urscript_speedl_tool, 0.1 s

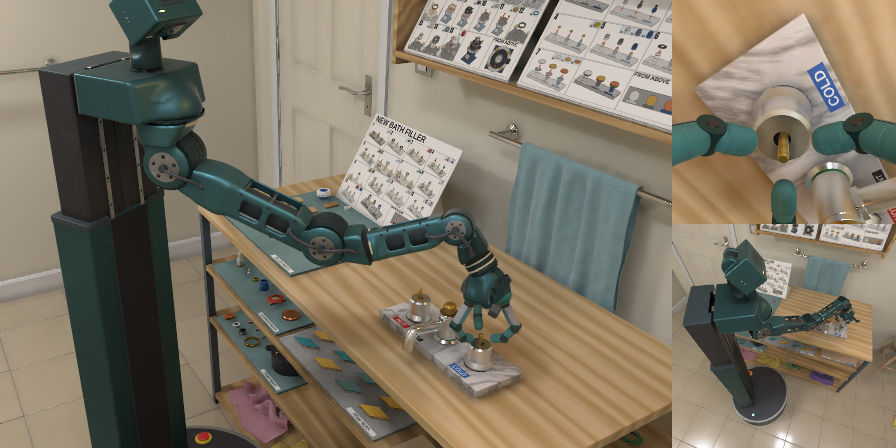R 304 812 1198, 1 100 0, -85 0 52, 42, tips 0 -28 137, 26 15 137, -26 15 137. Base. Camera 899, 1 42 91, 100 -1 0

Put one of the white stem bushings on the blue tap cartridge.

speedl(in_tool([0.016, 0.040, -0.142, 0.00, 0.00, 0.00]), a=5)
rq_move(194)
set_thumb([0.000, -0.005, -0.009])
set_index([-0.026, -0.017, -0.014])
set_middle([0.030, -0.017, -0.014])
set_base([0.000, 0.000, 0.00])
